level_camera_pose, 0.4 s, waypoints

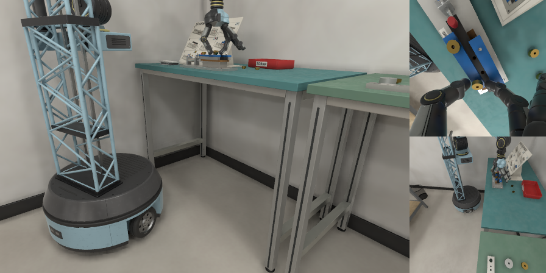R 54 8 1225, 0 100 0, 99 0 12, 30, tips 0 -28 176, 30 125 157, 0 25 178, -30 124 157. Base. Camera 951, 0 35 94, 100 -1 0
R514502556500600500599500512030t500500500i500500500m500500500r500500500 B500500500

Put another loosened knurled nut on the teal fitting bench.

R514502556500600500599500512016t500507500i500502498m500491500r500502498
